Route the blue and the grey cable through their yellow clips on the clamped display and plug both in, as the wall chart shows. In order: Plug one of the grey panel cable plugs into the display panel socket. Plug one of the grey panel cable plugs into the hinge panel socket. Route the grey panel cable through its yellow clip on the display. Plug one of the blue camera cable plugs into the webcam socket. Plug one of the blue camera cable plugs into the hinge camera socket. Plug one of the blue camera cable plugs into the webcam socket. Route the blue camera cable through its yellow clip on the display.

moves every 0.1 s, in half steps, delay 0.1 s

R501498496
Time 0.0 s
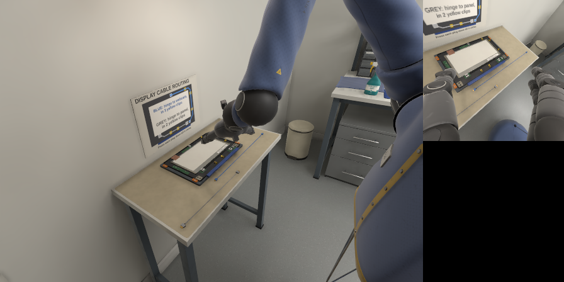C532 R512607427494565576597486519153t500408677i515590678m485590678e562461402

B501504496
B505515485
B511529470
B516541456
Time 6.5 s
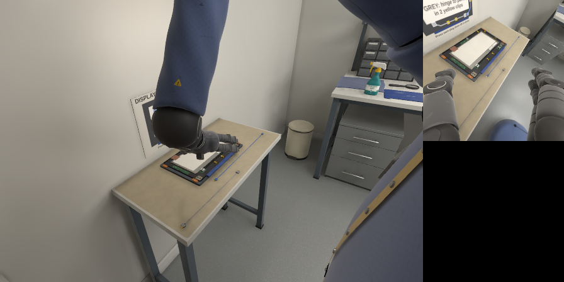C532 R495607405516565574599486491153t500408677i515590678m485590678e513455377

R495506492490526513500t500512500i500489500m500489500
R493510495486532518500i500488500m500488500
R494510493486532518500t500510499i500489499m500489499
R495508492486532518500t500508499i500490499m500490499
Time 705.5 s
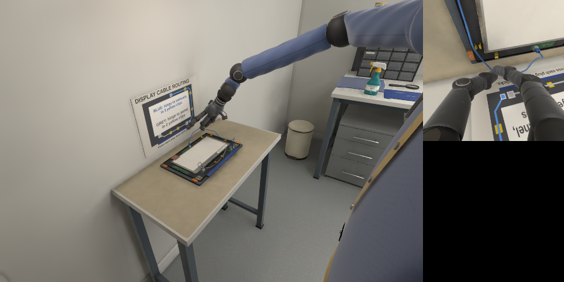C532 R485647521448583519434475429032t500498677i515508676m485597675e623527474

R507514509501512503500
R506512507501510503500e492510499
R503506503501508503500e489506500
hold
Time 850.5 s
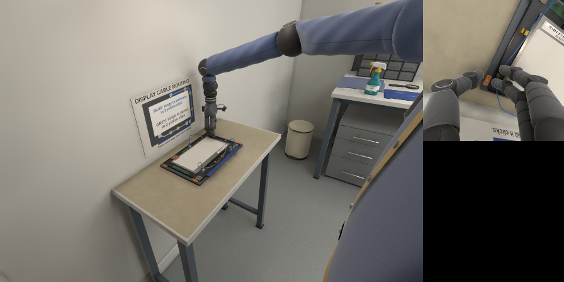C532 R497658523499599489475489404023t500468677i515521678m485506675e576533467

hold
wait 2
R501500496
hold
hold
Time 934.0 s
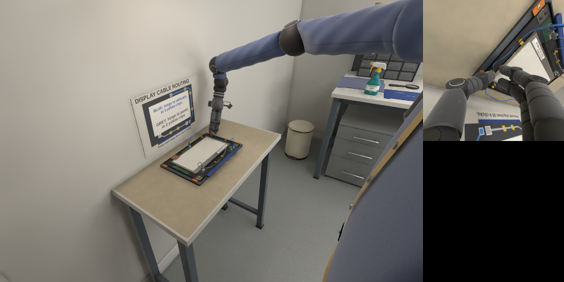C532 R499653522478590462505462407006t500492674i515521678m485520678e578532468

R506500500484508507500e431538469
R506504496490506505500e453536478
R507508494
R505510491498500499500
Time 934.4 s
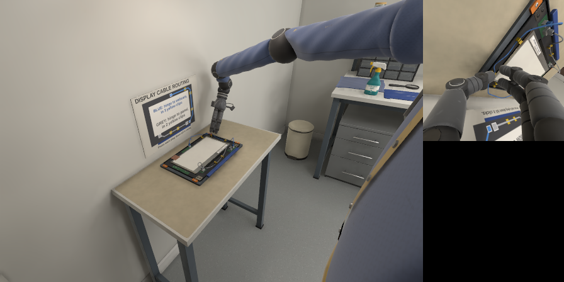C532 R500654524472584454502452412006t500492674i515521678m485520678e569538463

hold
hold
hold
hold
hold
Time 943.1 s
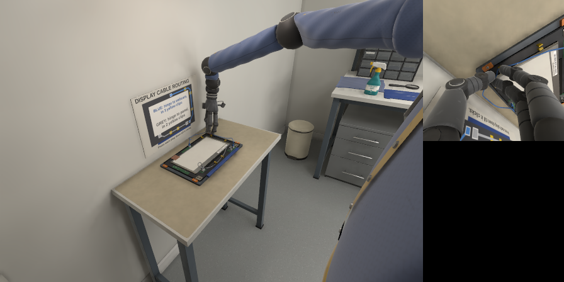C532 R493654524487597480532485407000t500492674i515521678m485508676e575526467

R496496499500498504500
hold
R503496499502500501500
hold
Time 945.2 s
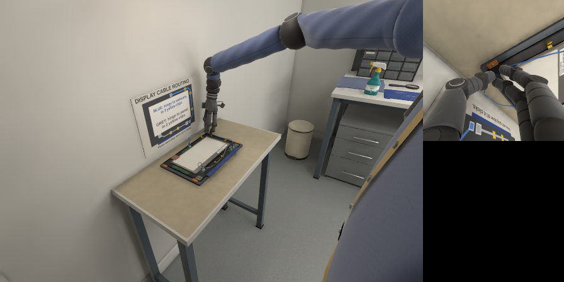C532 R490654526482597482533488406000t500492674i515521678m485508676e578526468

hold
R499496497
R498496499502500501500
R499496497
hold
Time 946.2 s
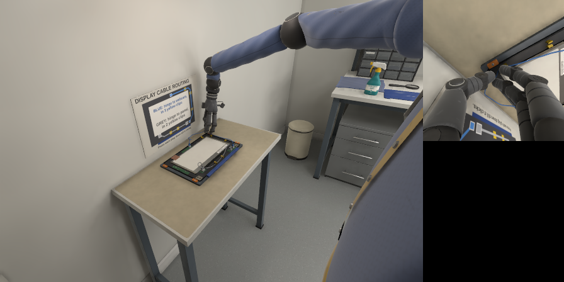C532 R491654526483597483531489406000t500492674i515521678m485508676e579526469

R509496488498510495500
R509498488500510494500
R509498488500510494500
R507498488500510496500
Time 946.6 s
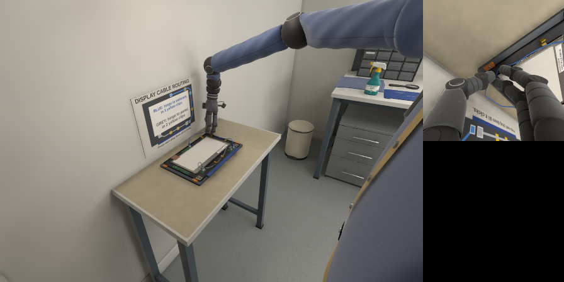C532 R492654525485597483524487404000t500492674i515521678m485507676e580526469

R508498490499512497500
R506498490501512498500
R506498490501512496500
hold
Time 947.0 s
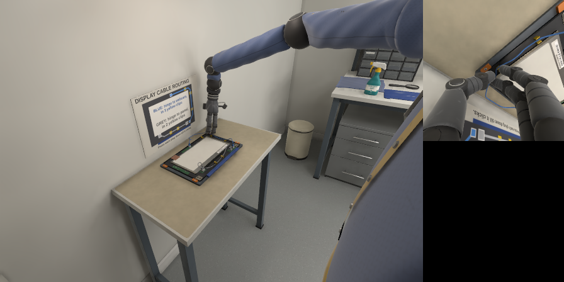C532 R493655523486598484516487402000t500492674i515521678m485507676e583526469

hold
hold
Ri500512500
hold
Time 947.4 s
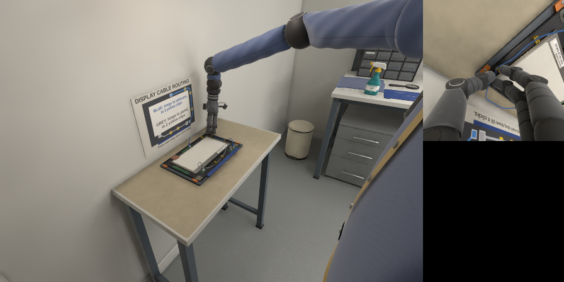C532 R494655523486598485514487402000t500492674i515521678m485507676e583526470

Ri500510500
hold
hold
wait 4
R500498494499502497500
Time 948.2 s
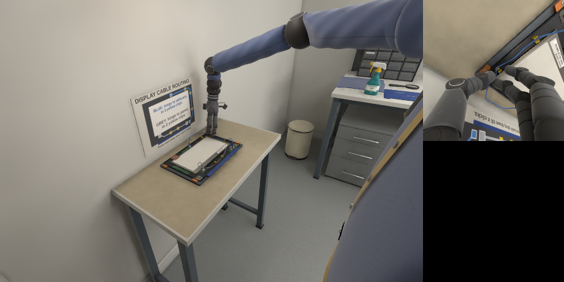C532 R494655523486598485514487402006t500492674i515532678m485507676e583526470

R497498492495502496500
R495498492496502494500
R494498493496500494500
hold
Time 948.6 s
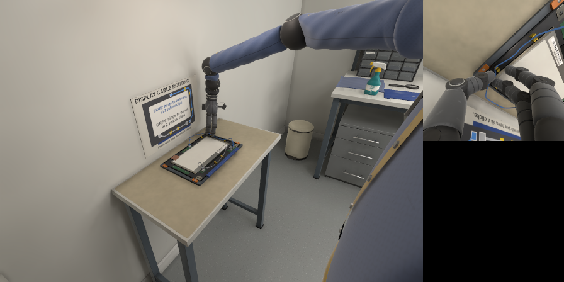C532 R493655522489598482512484402006t500492674i515532678m485507676e579527468

hold
hold
hold
R501498496501500498500
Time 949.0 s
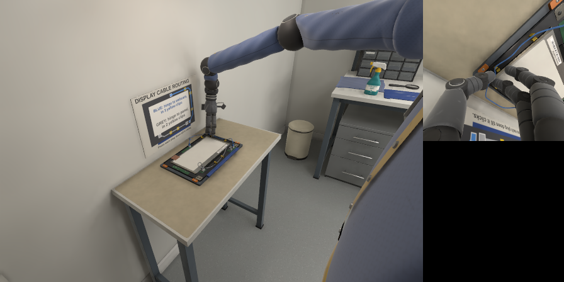C532 R493655522490598481512483402006t500492674i515532678m485507676e576527468

R500500496
R500500496
R501500496
hold
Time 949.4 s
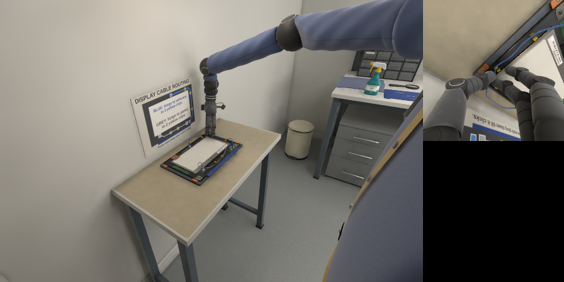C532 R493656522491598481512483402006t500492674i515532678m485507676e575528467

R501498496
hold
hold
R501492496499502502500
R503488497497504503500
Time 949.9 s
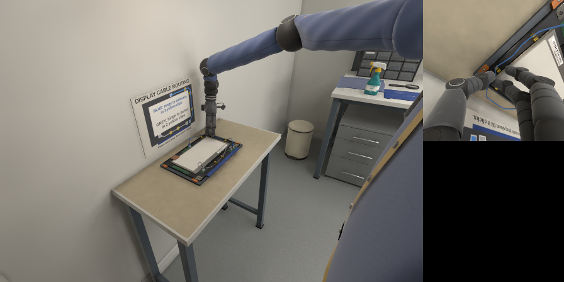C532 R493656522491598481512483402006t500492674i515532678m485507676e575528467

R505486498496508505500
R505488498493510508500
R505490498489514511500
R503492499489518513500
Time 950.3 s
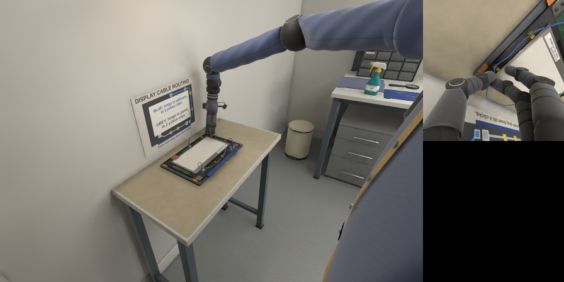C532 R493654522485596478507479403006t500492674i515532678m485507676e579528468

hold
R501496496497504503500
hold
hold
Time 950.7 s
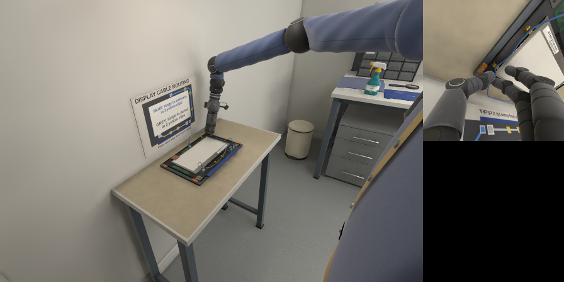C532 R493654522479595475501475403006t500492674i515532678m485507676e583530469

R501498496499502502500
R501500496499504504500
R501502496
R501502496497502501500
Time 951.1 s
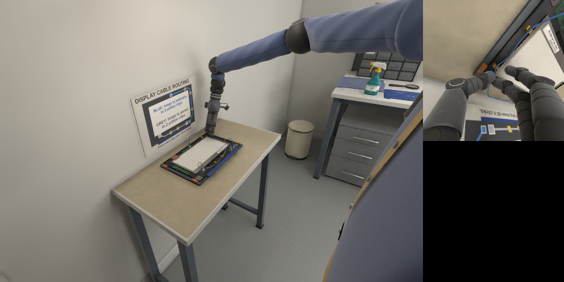C532 R493654522477594475500474403006t500492674i515532678m485507676e585531469

R500502496497504503500
R500502496
hold
hold
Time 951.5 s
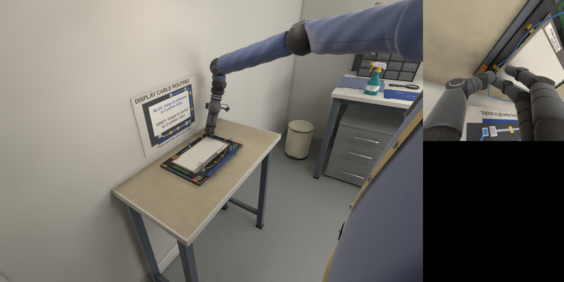C532 R493655522476593474499472404006t500492674i515532678m485507676e585533469

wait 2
R500500496
hold
R501502496498500499500
hold
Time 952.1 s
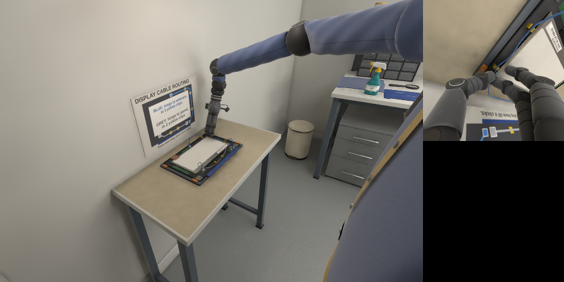C532 R493656522476593473499472404006t500492674i515532678m485507676e585533469

hold
hold
hold
R502498494504500500500
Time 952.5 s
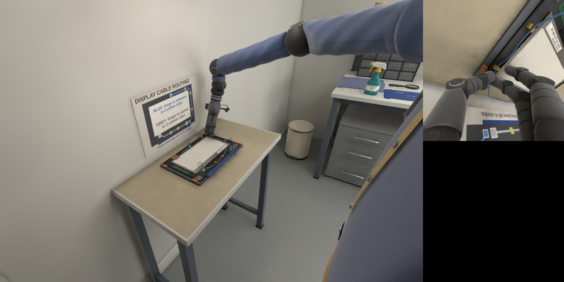C532 R493656522476593473499471404006t500492674i515532678m485507676e584533469

R500500494
R500500494504502500500
R500498496
hold
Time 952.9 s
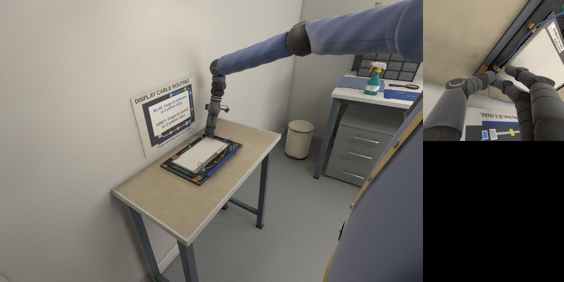C532 R493657522476594476498474403006t500492674i515532678m485507676e586533469

hold
R500496496507500492500
R500496496515500484500
R498496495511500487500
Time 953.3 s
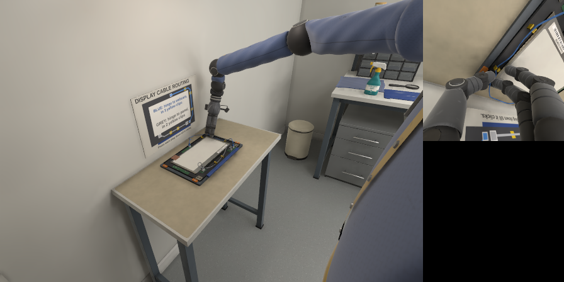C532 R493657522479595478497477403006t500492674i515532678m485507676e586533470

R500496496
R501498496501500498500
hold
R501496496
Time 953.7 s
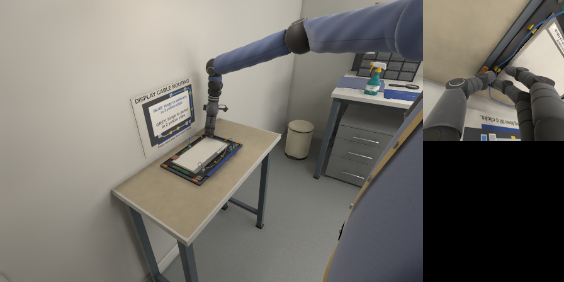C532 R493657522483597482496481402005t500492674i515532678m485507676e584531469

R501496496504498495500t500500501
R500498496508496486500
R498498495510496480500
Rt500499501
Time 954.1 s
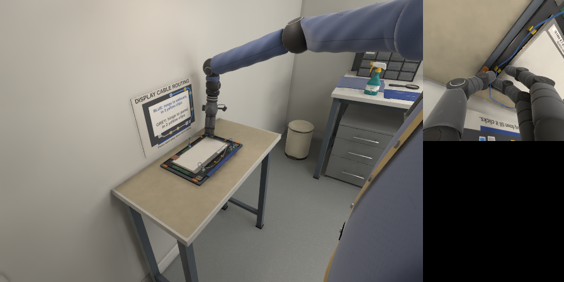C532 R493657522489598485497484401005t500493675i515532678m485507676e581530469

R501496496t500498501
Rt500497501
Rt500495501
Rt500494501
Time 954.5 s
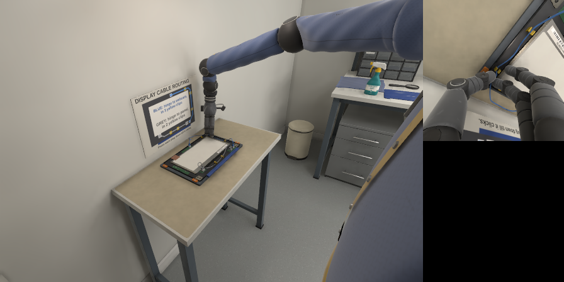C532 R493657522493599486497486401004t500493674i515532678m485507676e577529467

R499498497t500493502
R496498499t500493502
R497498497
Rt500497503
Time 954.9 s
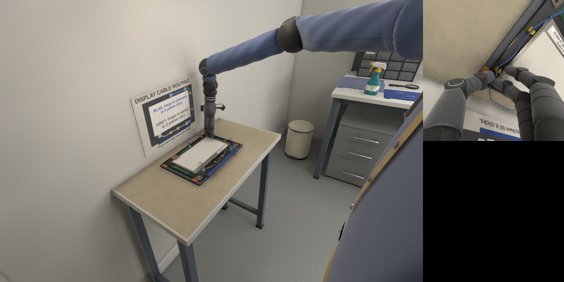C532 R493657522493599486497486401008t500490675i515532678m485507676e576529467

Rt500500503
Rt500502502
Rt500504501i500498500m500514502
Rt500504499
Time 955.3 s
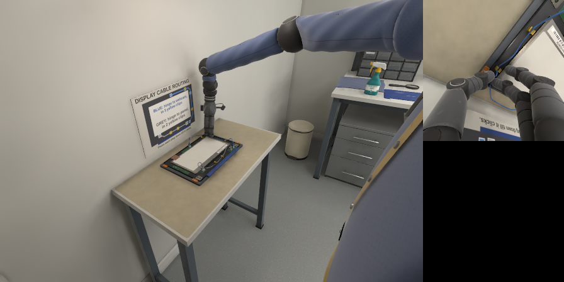C532 R493656522493599487497486401006t500491676i515532678m485507676e576529467

Rt500503498m500514502
Rt500500497m500509501
Rt500498497
Rt500497499
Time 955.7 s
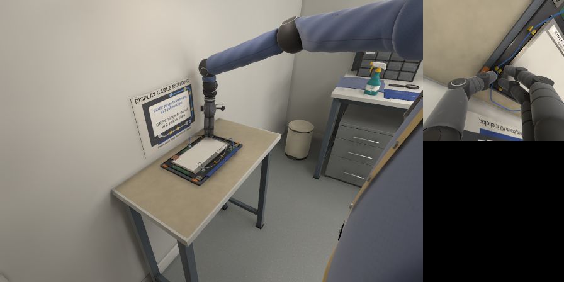C532 R493657522493599486497486401010t500495674i515531678m485523678e576529467

Rt500498501
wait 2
Rt500500501
Rt500500502
Rt500499502
hold
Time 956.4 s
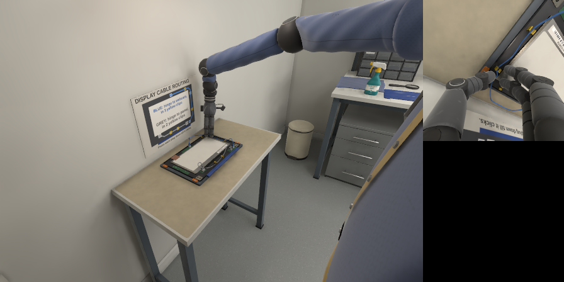C532 R493657522493599486497486401012t500493675i515531678m485524678e576529467

R501498496t500498501
R503496499t500497500
R506494502t500496500
R507492505t500495499
R507490505t500499499
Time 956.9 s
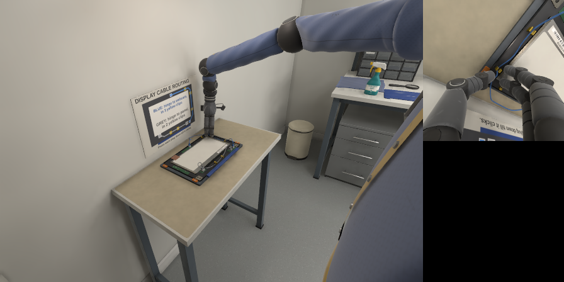C532 R493656523493599486497486401014t500491675i515531678m485524678e576529467

R506488502t500502499
R504486500t500503500
R504482500t500503500
R503482499
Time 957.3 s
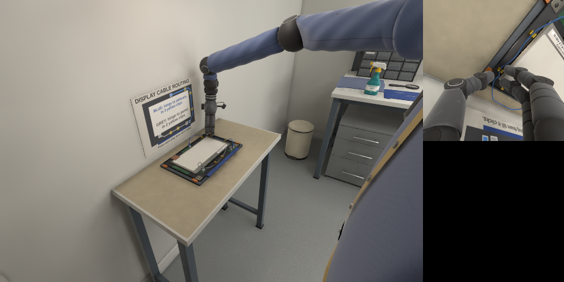C532 R494655524493599486497486401014t500491674i515531678m485524678e577528468

hold
hold
hold
R501496496
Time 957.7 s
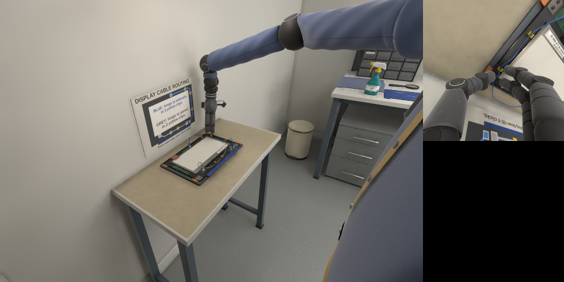C532 R494653525493599486497486401013t500492674i515531678m485524678e577527468

hold
R504488489500494504500
R508480479500488511500
R509480476501484515500
R506484479499480519500e552492509
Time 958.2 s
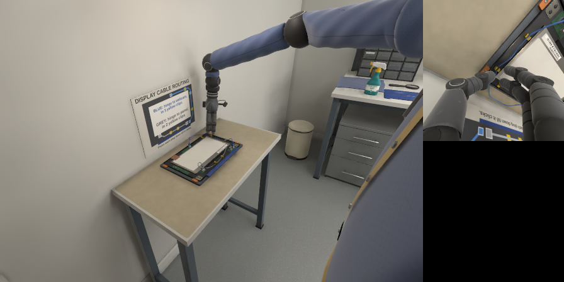C532 R495651522489598486503486401013t500492674i515531678m485524678e583526469

R502490479498478521500e543500510
R500492483498478521500
R499496485500478522500
R499494485500478522500
